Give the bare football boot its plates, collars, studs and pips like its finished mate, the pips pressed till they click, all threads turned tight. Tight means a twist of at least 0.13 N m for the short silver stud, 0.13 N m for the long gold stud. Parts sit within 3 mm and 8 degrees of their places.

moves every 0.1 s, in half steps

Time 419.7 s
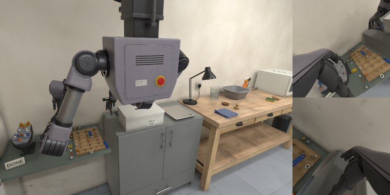C520 R429653577500600500455500590096t515488623i526605624m505606625r484606622l460602603e501598499 L380616486500600500545500410096t515512623i526395624m505394625r484394622l460398603e411606395

hold
Lm500502500
Lm500519499r501511501l500502501
Lm500544485r504542494l505524507
Li500501500m500554462r505562467l511553495
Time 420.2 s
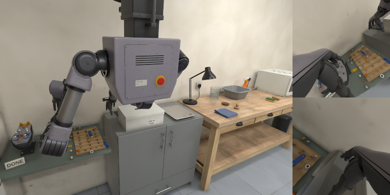C520 R429653577500600500455500590096t515488623i526605624m505606625r484606622l460602603e501598499 L380616486500600500545500410085t515512623i526395624m505429616r487425619l464414609e411606395

Lm500539457r503549448l512559467
Lm500516470r501520459l507536454
Li500499500r500504480l501509467
Lm500501494r500501493l499498486
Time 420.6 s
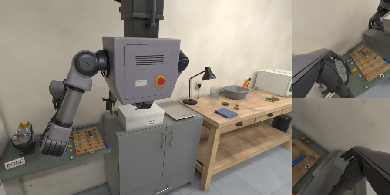C520 R429653577500600500455500590096t515488623i526605624m505606625r484606622l460602603e501598499 L380616485500600500545500410072t515512623i526395624m505456578r489461570l473463564e411606395

Lm500500496r500500495l500499494
R501492510504502499500 Lm500500497
R504480524510506496500
R508464543517510492500
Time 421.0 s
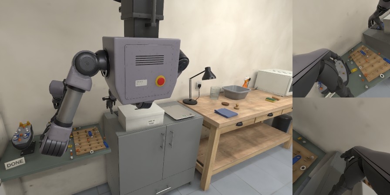C520 R430651579501600503457497590096t515488623i526605624m505606625r484606622l460602603e501598500 L380616485500600500545500410072t515512623i526395625m505456575r489460567l473462560e411606395

R515452555524514488500
R523444564530516488500
R532440567533516488500
R542440563531516486500
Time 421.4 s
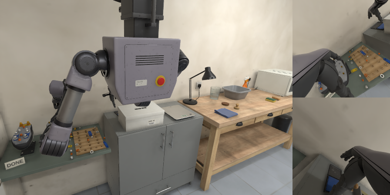C520 R436638595513596525467480592096t515488623i526605624m505606625r484606622l460602603e498595502 L380616486500600500545500410072t515512623i526395625m505456574r489460567l473462560e411606395

R547440560531516486500
R556442557530516485500
R562444552530516485500
R572444548528516483500
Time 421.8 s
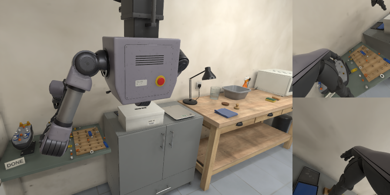C520 R447626606524588541475465590096t515488623i526605624m505606625r484606622l460602603e499595503 L380616486500600500545500410072t515512623i526395625m505456574r489460567l473462560e411606395

R574450539527516482500
R580452533527514482500
R585456529524514482500
R589458522523514480500
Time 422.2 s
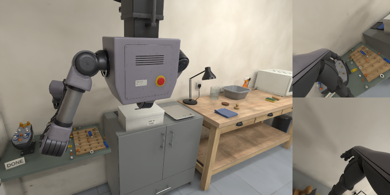C520 R467614615542573554479450584096t515488623i526605624m505606625r484606622l460602603e503598502 L380616485500600500545500410072t515512623i526395625m505456574r489460567l473462560e411606395

R590460515521514479500
R590464507520514478500
R595466503520516478500
R595466494519516476500
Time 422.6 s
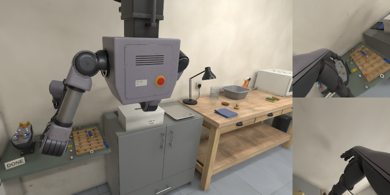C520 R488605616558556559479441578096t515488623i526605624m505606625r484606622l460602603e510602500 L380616486500600500545500410072t515512623i526395625m505456574r489460567l473462560e411606395

R595468488517514475500
R592470483516514476500
R595470477514514475500
R591470470513514473500
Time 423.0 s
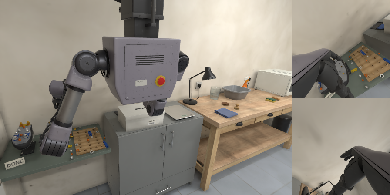C520 R509598612572538558475437573096t515488623i526605624m505606625r484606622l460602603e519608495 L380616486500600500545500410072t515512623i526395625m505456574r489460567l473462560e411606395

R590472463514514472500
R585472459512514472500
R584472454512512472500
R583470450510512470500
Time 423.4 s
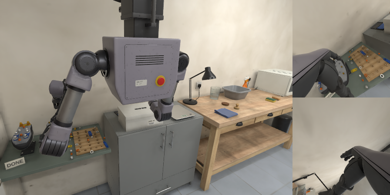C520 R527591602583517553468436570096t515488623i526605624m505606625r484606622l460602603e531612487 L380616486500600500545500410072t515512623i526395625m505456574r489460567l473462560e411606395

R580470442510512470500
R574470439510512470500
R570468434512512469500
R566468430510512468500
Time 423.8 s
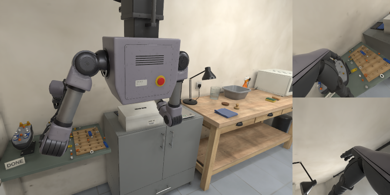C520 R543583589588494547460439568096t515488623i526605624m505606625r484606622l460602603e545614477 L380616486500600500545500410072t515512623i526395625m505456574r489460567l473462560e411606395

R563468424509512469500
R558468421509510469500
R553468420510508468500
R549466416510508468500
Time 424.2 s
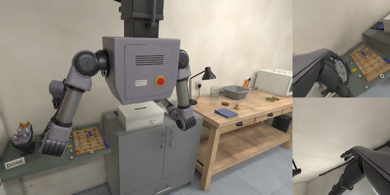C520 R555575571587470540450445567096t515488623i526605624m505606625r484606622l460602603e562612463 L380616486500600500545500410072t515512623i526395625m505456574r489460567l473462560e411606395

R542466414510508470500
R536466411512504469500
R534468408513502468500
R528470406513498468500
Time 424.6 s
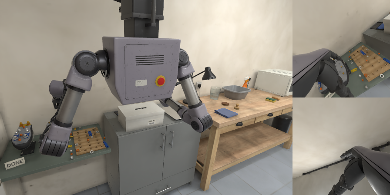C520 R563567552578448535439452563096t515488623i526605624m505606625r484606622l460602603e577604447 L380616485500600500545500410072t515512623i526395625m505456574r489460567l473462560e411606395

R520470405515496469500
R514476414513494473500
R505484436510492479500
R502492465507494487500
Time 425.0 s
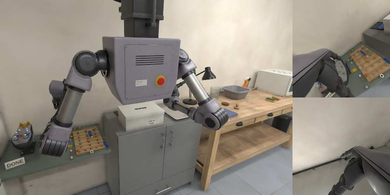C520 R564562536565433535428459556096t515488623i526605624m505606625r484606622l460602603e589591433 L380616485500600500545500410072t515512623i526395625m505456574r489460567l473462560e411606395

R502498487
hold
hold
hold
hold
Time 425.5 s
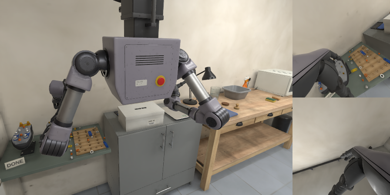C520 R564562535564432534427459555096t515488623i526605624m505606625r484606622l460602603e589590432 L380616485500600500545500410072t515512623i526395625m505456574r489460567l473462560e411606395

B502498501
B507494504
B514488509
B521481513
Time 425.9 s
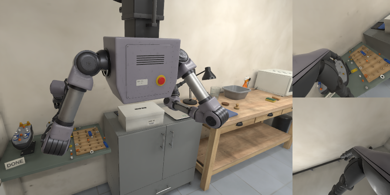C520 R564562539564432535427459554096t515488623i526605624m505606625r484606622l460602603e590590437 L380616487500600500546500411072t515512623i526395625m505456574r489460567l473462560e413606397

B528475517
B534469521
B539466524
B544462527
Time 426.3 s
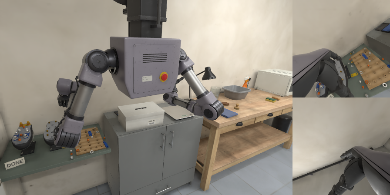C520 R563562561562432539424459550096t515488623i526605624m505606625r484606622l460602603e595590460 L382616498500600500551500414072t515512623i526395625m505456574r489460567l473462560e420606410

B548458529
B551456531
B552456531
B553455532
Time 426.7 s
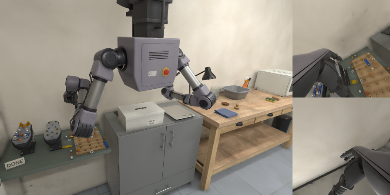C520 R557562594558432544419459543096t515488623i526605624m505606625r484606622l460602603e598590496 L383616515500600500558500419072t515512623i526395625m505456574r489460567l473462560e429606431

B554454533
B552455532
B550456531
B546460528
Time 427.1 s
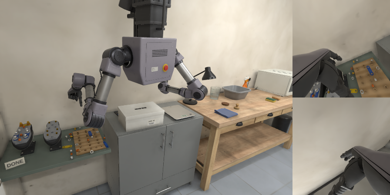C520 R549562628554432549416459535096t515488623i526605624m505606625r484606622l460602603e599590534 L383616533500600500566500425072t515512623i526395625m505456574r489460567l473462560e436606453

B542464526
B538468523
R499500498 B531472519
B525478515
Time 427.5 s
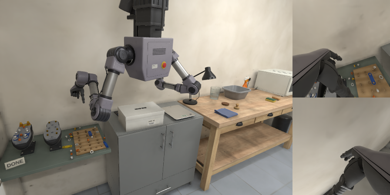C520 R540562652550432553414459529096t515488623i526605624m505606625r484606622l460602603e597590562 L381616547500600500571500430072t515512623i526395625m505456574r489460567l473462560e440606470

B518484511
B511490507
hold
hold
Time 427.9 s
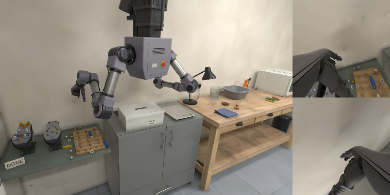C520 R537561661549432554413459527096t515488623i526605624m505606625r484606622l460602603e596590572 L381616551500600500573500431072t515512623i526395625m505456574r489460567l473462560e441606476

hold
hold
hold
hold
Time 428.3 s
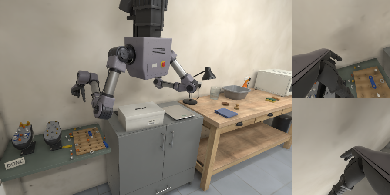C520 R537562660549432554413459527096t515488623i526605624m505606625r484606622l460602603e596590571 L381616550500600500573500431072t515512623i526395625m505456574r489460567l473462560e441606476

L504512509t500498501i500502501
L507526516500504500500t500495501i499505501
L511548524500520500500t500492501i499508501
L509562520500536500500t500490501i499509500
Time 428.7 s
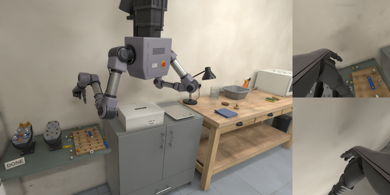C520 R537562660549432554413459527096t515488623i526605624m505606625r484606622l460602603e596590571 L382621554500600500568500427065t515508624i525401626m505456574r489460567l473462560e447609481

L508566518500546500500t500489501i499510500
L508562518500550500500i499510500
L506558517500550500500i499510500
L505558515502550499500t500498498i499510500
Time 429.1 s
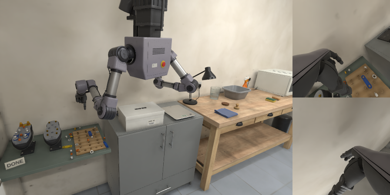C520 R537562660549432554413459527096t515488623i526605624m505606625r484606622l460602603e596590571 L384635557500600499538499408047t515497625i524414626m505456574r489460567l473462560e446608479

L506556513502550499500t500495499i499510500
L506558513500550500500t500491500i499510500
L506558513500550500500t500490500i499511500
L506558513502550499500t500490500i499511500
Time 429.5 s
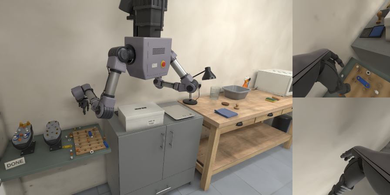C520 R537562660549432554413459527096t515488623i526605624m505606625r484606622l460602603e596590571 L385647560500600499502499400032t515488625i523427626m505456574r489460567l473462560e442608482

L505560511502550499500t500491500i499511500
L504562514500550500500t500491500i500506500
L504564514501550502500t500490500i500504500
L503564512501550502500t500490500
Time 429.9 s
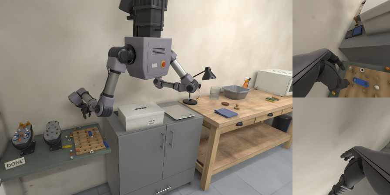C520 R537562660549432554413459527096t515488623i526605624m505606625r484606622l460602603e596590571 L386661563500600500466500406015t515477625i522437626m505456574r489460567l473462560e438610492

L504570509498552501500t500490497i499511496m500500499r500500499l500500499
L504574509498550501500t500499500i500500499m500501500
L504580509500548500500t499499500
L502582505500546500500t501492498i500505498m500500499r500500499
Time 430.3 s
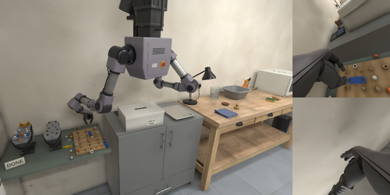C520 R537562660549432554413459527096t515488623i526605624m505606625r484606622l460602603e596590571 L387677565500600500434500424007t515471624i522440625m505457574r489460566l473462559e434610507

L502570505500536500500t502478492i498521491m500500497r500500497l500500498
L502552504499524503500t504472488i498527486m500500497
L500534500499514503500t500505502i501492503m500500501r500500501l500500501
L502522499t500510504i501487505r500500503
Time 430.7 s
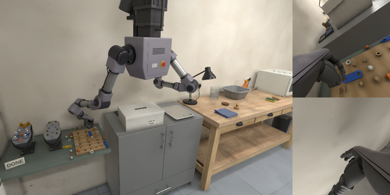C520 R537562660549432554413459527096t515488623i526605624m505606625r484606622l460602603e596590571 L387689566500600500421500439000t515459621i521450621m505457572r489460563l473462558e429608519

L499512498500502500500t500510504i501487505
Lt499506502
Lt500502500i500498500
hold
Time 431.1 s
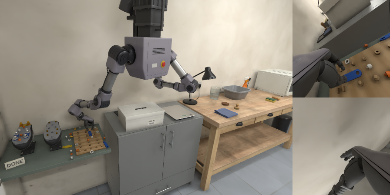C520 R537562660549432554413459527096t515488623i526605624m505606625r484606622l460602603e596590571 L387690566500600500420500440007t515469624i522438626m505457574r489460566l473462559e429607520

hold
hold
hold
L501508497
L503518492
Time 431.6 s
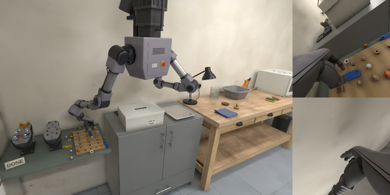C520 R537562660549432554413459527096t515488623i526605624m505606625r484606622l460602603e596590571 L387691565500600500420500440007t515469624i522437625m505457574r489460566l473462559e429607520

L503522492
L501522493
L501518497
L500516500
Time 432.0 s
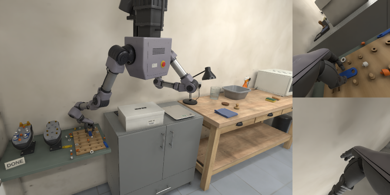C520 R537562660549432554413459527096t515488623i526605624m505606625r484606622l460602603e596590571 L388696564500600500420500440007t515469624i522437625m505457574r489460566l473462559e427607521

L500512500
L500506500
L500504500
L500502500t500499500
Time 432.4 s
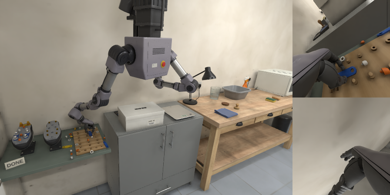C520 R537562660549432554413459527096t515488623i526605624m505606625r484606622l460602603e596590571 L388697564500600500420500440007t515469624i522437625m505457574r489460566l473462559e426606522

Lt501494499i500506499m500500499r500500499l500500499
Lt501493498i500506498m500500497r500500497l500500498
Li500506498l500500497
Lt500494498i499506498m500500497r500500497
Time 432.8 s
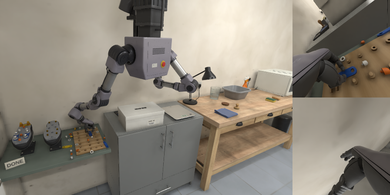C520 R537562660549432554413459527096t515488623i526605624m505606625r484606622l460602603e596590571 L388697564500600500420500440001t516464623i522441624m505457571r489460563l473462557e426606522

Lt500495499i499505499m500500497r500500497l500500498
Lt500494498i499506498m500500497r500500497l500500498
Lt500492498i499507497m500500497r500499497l500500498
Lt501491498i500508497m500500497l500499498
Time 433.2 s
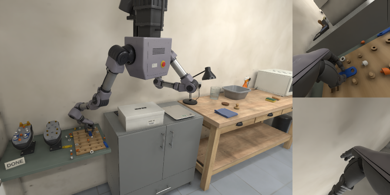C520 R537562660549432554413459527096t515488623i526605624m505606625r484606622l460602603e596590571 L388697564500600500420500440000t515464623i521442624m505456567r489459559l473462554e426606522

Lt501490497i499509497m500500497r500499498l500499498
Li499510497r500499498l500499498
L502500499i499510496m500499498r500499498l500499498
L502496499m500499498r500499498
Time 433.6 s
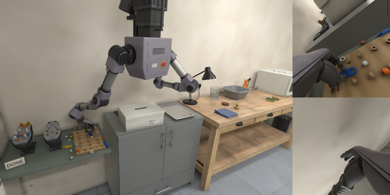C520 R537562660549432554413459527096t515488623i526605624m505606625r484606622l460602603e596590571 L388697564500600500420500440000t515464623i521442624m505456564r488458557l472461552e427606522

L500490500
L499480498
L498466495500502500500
L492450486
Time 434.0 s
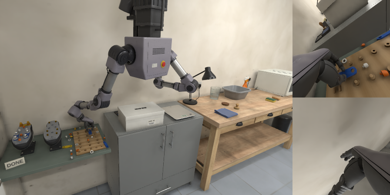C520 R537562660549432554413459527096t515488623i526605624m505606625r484606622l460602603e596590571 L388691563500600500420500441000t515464623i521442624m505455563r488458556l472460551e429608519

L480432470500502500500
L468420453500504500500
L459422437
L454426431499504498500
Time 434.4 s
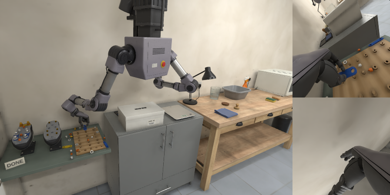C520 R537562660549432554413459527096t515488623i526605624m505606625r484606622l460602603e596590572 L380675553499600500418499442000t515464623i521442624m505455563r488458556l472460551e427607506

L452436427499504498500
L448440425500506500500
L448444418
L448448418500504500500
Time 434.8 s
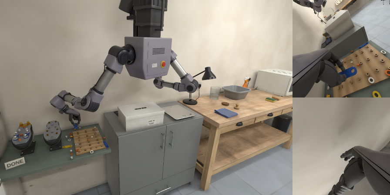C520 R537562660549432554413459527096t515488623i526605624m505606625r484606622l460602603e596590572 L370662536499600500416499445000t515464623i521442624m505455563r488458556l472460551e418601491

L446452419500504500500
L445454417
L444460415498502501500
L444466415498502501500
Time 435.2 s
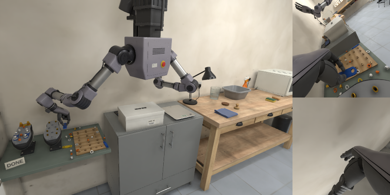C520 R537562660549432554413459527096t515488623i526605624m505606625r484606622l460602603e596590572 L358653518498600499415498447000t515464623i521442624m505455563r488458556l472460551e409591480

L454478431
L466490449
L482502469
L489508481
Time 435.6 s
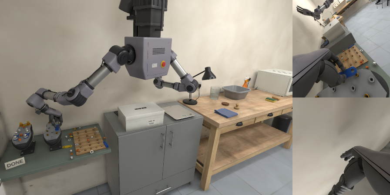C520 R537562660549432554413459527096t515488623i526605624m505606625r484606622l460602603e596590571 L352651508499600500415499447000t515464623i521442624m505455563r488458556l472460551e404585478

hold
hold
hold
hold
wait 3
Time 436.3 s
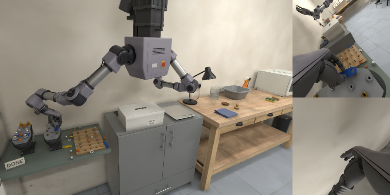C520 R537562660549432554413459527096t515488623i526605624m505606625r484606622l460602603e596590571 L351652508499600499415498447000t515464623i521442624m505455563r488458556l472460551e404585479

L496512502497500499500
L495520502495502498500
L495518504
L498510501497500499500
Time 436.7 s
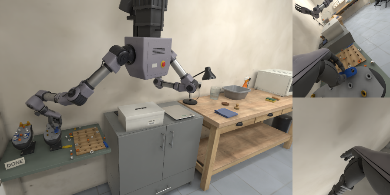C520 R537562660549432554413459527096t515488623i526605624m505606625r484606622l460602603e596590571 L350655508500600497415498448000t515464623i521442624m505455563r488458556l472460551e403586484

L499508498
L500508500
L500508500
L500508500
